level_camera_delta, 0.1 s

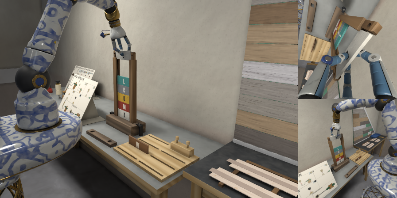R -144 81 1236, 22 95 22, 70 -31 65, 19, tips 0 -6 145, 20 13 147, -20 12 146. Base. Camera 497, 0 27 96, 100 -2 0

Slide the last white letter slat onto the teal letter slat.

R502511501496500505485t500516490i497487496m501487497
